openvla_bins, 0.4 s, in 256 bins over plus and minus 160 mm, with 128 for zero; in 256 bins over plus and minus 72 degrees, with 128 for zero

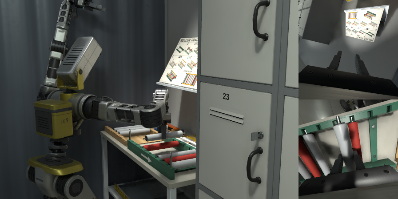R 62 181 1646, 0 99 16, -43 -15 89, 31. L -262 -505 1821, 93 31 -19, 21 -3 98, 41. Camera 551, -1 -99 -16

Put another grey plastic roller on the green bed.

150 154 84 128 128 128 1 128 128 128 128 128 128 94
